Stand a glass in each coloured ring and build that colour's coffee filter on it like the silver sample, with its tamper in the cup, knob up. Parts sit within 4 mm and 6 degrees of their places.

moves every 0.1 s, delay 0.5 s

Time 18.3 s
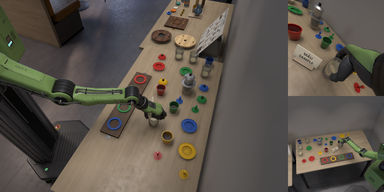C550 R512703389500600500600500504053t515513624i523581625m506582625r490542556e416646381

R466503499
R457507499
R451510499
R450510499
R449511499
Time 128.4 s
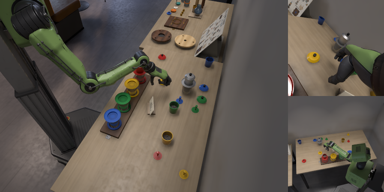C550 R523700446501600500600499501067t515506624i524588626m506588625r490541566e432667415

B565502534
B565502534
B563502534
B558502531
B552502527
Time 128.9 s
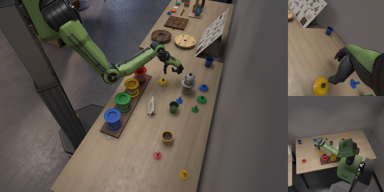C550 R546701474500600500599500511067t515506624i524588626m506588625r490541566e456667431

R498499500500500500500 B544501523
R499499499 B533501516
R499499498 B521501511
B509500505
hold
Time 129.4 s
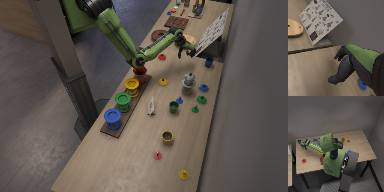C550 R572701513500600500597500523067t515506624i524588626m506588625r490541566e488667460

hold
hold
hold
R509501497500502500500
R517500491500505500500
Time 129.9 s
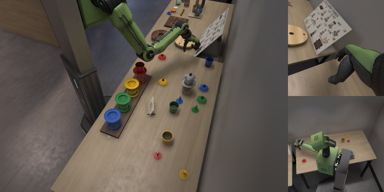C550 R581701528500600500596500528067t515506624i524588626m506588625r490541566e501667474

R528499485500509500500
R536499482500511500500
R541500480500511500500
R542500479500510500500
R542499478500509499500
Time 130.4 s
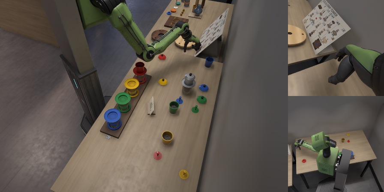C550 R582701527500600500597500525067t515506624i524588626m506588625r490541566e502666474

R539498479500508499500
R530499483500506500500
R520499488500504500500
R510499493
hold
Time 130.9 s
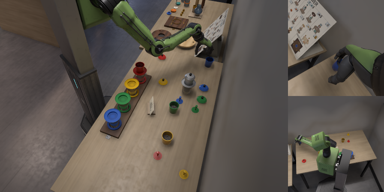C550 R603701517499600500600501507067t515506624i524588626m506588625r490541566e514658475

hold
hold
R498508499
R497517498500499500500
R498522499500498500500
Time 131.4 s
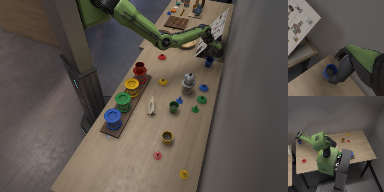C550 R615701511499600500600501499067t515506624i524588626m506588625r490541566e524649478

R499521500500498500500t500505500i499498500m500496500
R500516500500498500500t500506500i499497500m500495500
R500510500i500497500m500495500
R500504500t500505500i500497500m500495500
Rt500504500i500497500m500495500
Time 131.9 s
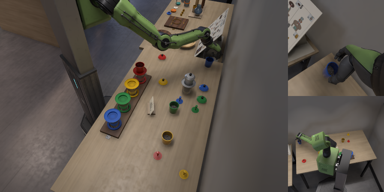C550 R614705510500600500600500500067t515506624i524588626m506588625r490541566e523650477

Rt500504500i500496500m500495500
Rt500504500i500496500m500495500
Rt500499500i500496500m500499500
Ri500495500
Ri500495500
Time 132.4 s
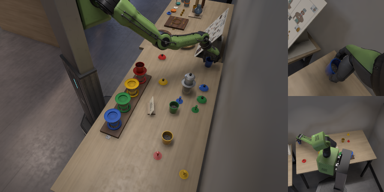C550 R614712510500600500600500502055t515513624i524584626m506581625r490541566e523649479

Ri500494500
Ri500499500
Rt500506499i500498499m500497499r500500499
R500498500t500509499i500497499m500496499r500500497
R499490500500501499500
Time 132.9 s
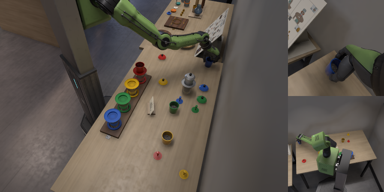C550 R614712510500600500600500502050t515513624i524577626m506578626r490541566e523649479

R497480501500502499500i499496500r500500497
R489472502500502500500r500500497
R479468503500502500500
R465472505t501507500r500501497
R456477507500499501500
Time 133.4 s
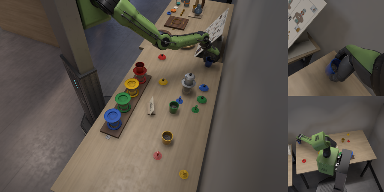C550 R614711510500600500600500502047t515514624i524576625m506577625r490541564e523650479

R452481508500496501500
R452482509500495501500
R451482509500494501500
R451482509500493501500
R452483509500492501500
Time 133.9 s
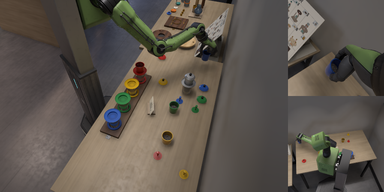C550 R603696511501600500600499499047t515514624i523576626m506577625r490541559e517656472

R455484509500491501500
R465487507500493501500
R476491505500495501500
R488496504
hold
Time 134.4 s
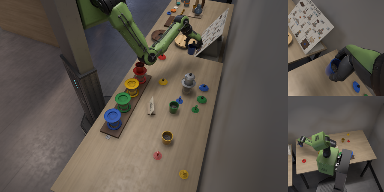C550 R577686515501600500600499509047t515514624i523576626m506577625r490542559e504665464

R500500501500499500500
R500500501
hold
hold
hold
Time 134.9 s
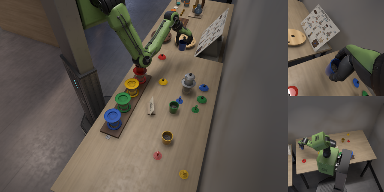C550 R563681517500600500598500519047t515514624i523576626m506577625r490542559e497669463

B497500497
B490500489
B480500477
B470501465
R497498497 B460502454
B452502445
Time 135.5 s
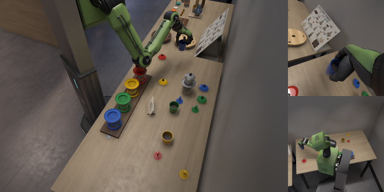C550 R563681517500600500598500519047t515514624i523576626m506577625r490542559e497669464

B445503439
B439504432
R498499499 B435504428
B433505426
B432505424
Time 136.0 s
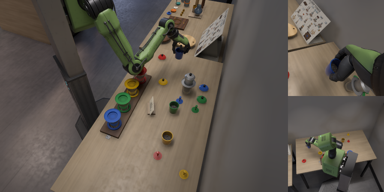C550 R554681491500600500600500507047t515514624i523576626m506577625r490542559e484669449

B433505426
R500499501 B436504431
B440504435
B446503441
B454503449
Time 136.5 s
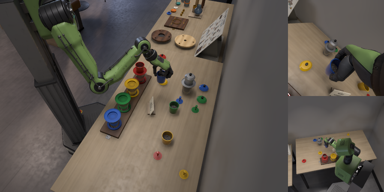C550 R520681438500600500598500481047t515514624i523576626m506577625r490542559e443669416

B462502458
B472502469
R503500501 B482501481
B492501492
R503501501
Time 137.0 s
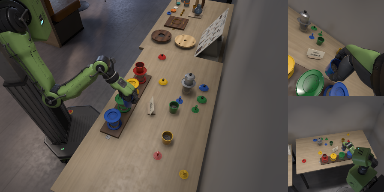C550 R476681398500600500590500457047t515514624i523576626m506577625r490542559e395669395

hold
hold
hold
R497501499 B500500500
R497503498500501500500
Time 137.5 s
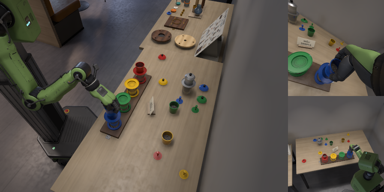C550 R460681387501600500587500450047t515514624i523576626m506577625r490542559e375669391

hold
hold
R500500500
hold
R500501500
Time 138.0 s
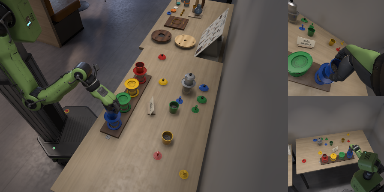C550 R460682387500600500586500450047t515514624i523576626m506577625r490542559e374669391

R500507500500499500500
R501514500
R501515500500498500500
R500512501t500505500m500498500
R500508501t500502500i500499500m500499500
Rt500499500i500501500m500501500
Rt500498500i500502500m500502500
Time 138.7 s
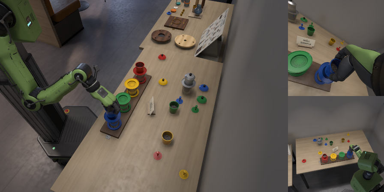C550 R460683387500600500586500450047t515514624i523576626m506577625r490542559e373669390

R500500500t500497500i500504500m500504500
Rt500496500i500505500m500505500
Ri500507500m500505500r500499503
Rr500499505
R500498500t500497500i500505500m500504500r500499505
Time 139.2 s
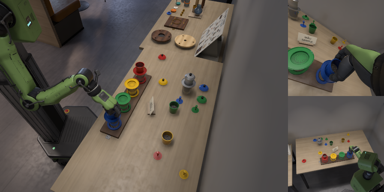C550 R460689387500600500587500451049t515513625i523576626m506577625r490542559e371670391

R500490500t500497500i500504500m500504500r500500504
R500481500500502500500
R503475495500505500500r500500502
R506474489500507500500
R512482478500510500500
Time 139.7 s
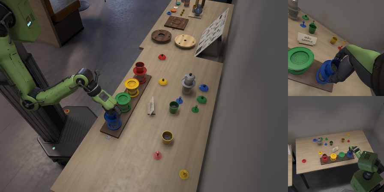C550 R460689387500600500587500451060t515509625i523584626m507584625r490541561e371670391

R516493469500512501500
R517501465500512500500
R517505467500511500500
R513509472500508500500
R511514477500505500500
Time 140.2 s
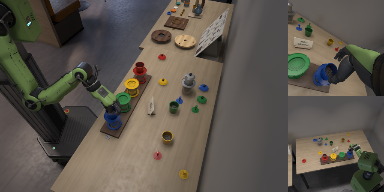C550 R461679385500600500584500446067t515506625i524588626m507587625r490540566e377667389

R511522477500504499500
R512529474500503499500
R513533472500502500500
R513533473500502500500
R510526478
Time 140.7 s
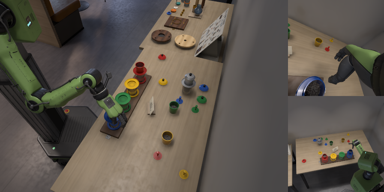C550 R470680369499600500572501430067t515506625i524588626m507588625r490540566e385661382

R507517485
R503508492
R500502497500500499500
hold
hold
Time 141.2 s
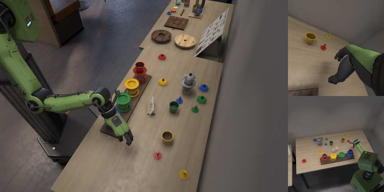C550 R477695355499600500567501426067t515506625i524588626m507588625r490540566e387659380

R500500500500500500500 B501500501
B509500507
B524500519
B540501530
R506503502 B549501536
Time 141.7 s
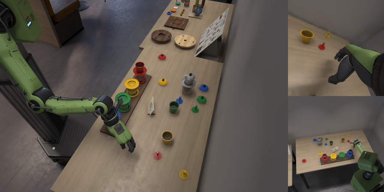C550 R479700351500600500567500426067t515506625i524588626m507588625r490540566e389658380

B549502537
B542501532
B529501521
R495497499 B513500508
R496498498
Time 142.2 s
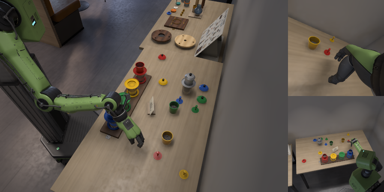C550 R492699358501600500571500429067t515506625i524588626m507588625r490540566e402658382

hold
hold
hold
hold
hold
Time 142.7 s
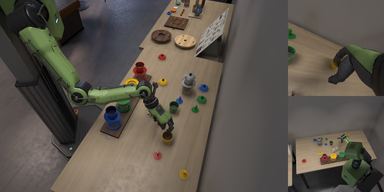C550 R522700375499600500577500436067t515506625i524588626m507588625r490540566e428658390

hold
R503500494500501500500
R508501488500502500500
R513502481500503500500
R515502478500504500500
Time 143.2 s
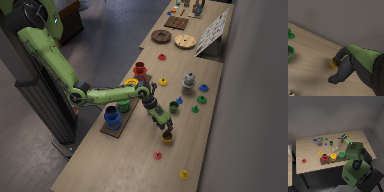C550 R521700375500600500577500436067t515506625i524588626m507588625r490540566e428658390

R513501480500503500500
R509500485500502500500
R504500492
hold
hold
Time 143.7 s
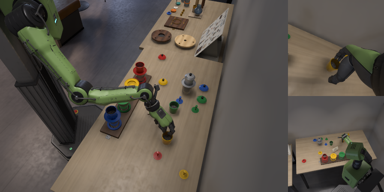C550 R524700370500600500575500434067t515506625i524588626m507588625r490540566e431656389

hold
hold
hold
hold
hold
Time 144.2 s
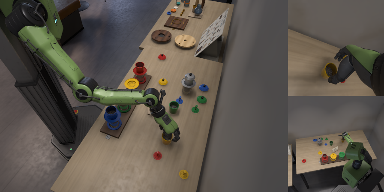C550 R529701364500600500573500432067t515506625i524588626m507588625r490540566e437651389

R500508500500499500500
R500517501500497500500
R501521501500496500500
R501521501500497500500t500503500i500499500m500496500
R500516501500498499500t500504500i500498500m500495500
R500510500500498499500t500504500m500495500
Rt500504500i500498500m500495500
R500501500500500500500t500504500i500498500m500495500
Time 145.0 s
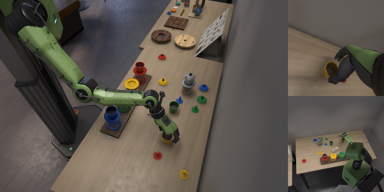C550 R529704364500600500574500433067t515506625i524588626m507588625r490540566e437652389

Ri500498500m500495500
Rt500504500i500497500m500495500
Rm500495500
Rt500499500i500497500m499500500
Ri500496500m500501500
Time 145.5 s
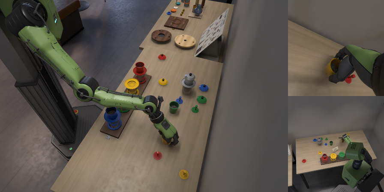C550 R529712364500600500577500436058t515510625i523586626m506582625r490540566e437652391

hold
Ri500495500
Ri500494500
Ri500494500
Ri500498500m500499500
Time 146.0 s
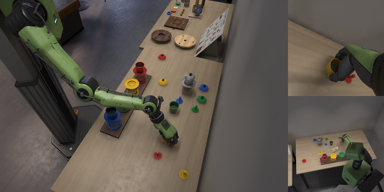C550 R529712364500600500577500436052t515512625i523582626m506577626r490540566e437652391

R500498500t500506499i500498499m500497499r500500499
R499489501500501500500t501509499i500497499m500496499r500500497
R498480503500502500500i500496499m500496499
R494473510500502500500i500495499r500500497
R489470519r500500497
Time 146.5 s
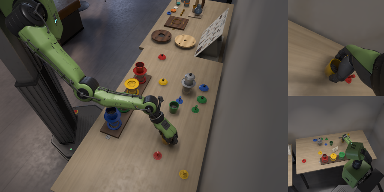C550 R529712364500600500577500436050t515511625i524575626m506577626r490540566e437652391

R483473531500498500500r500500497
R478479539500495500500
R475483544500492501500r500501498
R475485544500490501500
R476487545500489501500
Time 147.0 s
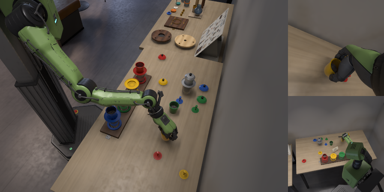C550 R527703367500600500575500434047t515513624i524575625m506575625r490541562e435653389

R476488546501487501500
R475488546500485500500
R475489546500484500500
R475489546501484501500
R476490545501483501500
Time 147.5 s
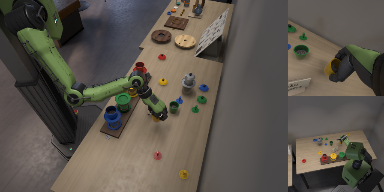C550 R514692387500600499583499444047t515513624i524575625m506575625r490541559e423661391

R477491543500483500500
R478492542500483500500
R478494540500483501500
R479497538500483501500
R480499537500483500500
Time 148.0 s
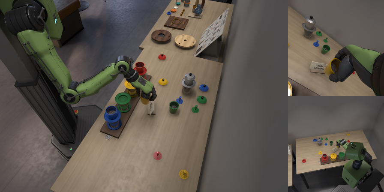C550 R501685410500600500595500469047t515513624i524575625m506575625r490542559e414669400

R481500535500484500500
R484500529500486500500
R487500523500489501500
R493500513
hold
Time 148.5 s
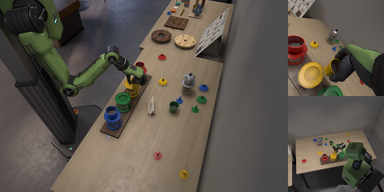C550 R489682431500600499600500501047t515513624i524575625m506575625r490542559e406674415

R500500501500500500500
hold
R500501500
R501508499500501500500
R502515498500502500500
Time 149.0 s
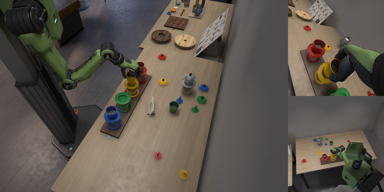C550 R482682442500600500598500520047t515513624i524575625m506575625r490542559e400675428

R502516498
R501513499t501505500i499497500m500498500r500500499
R500508500t500502500i500499500m500499500
Rt500499500i500501500m500501500r500500501
R500501500t500498500i500502500m500502500r500500501
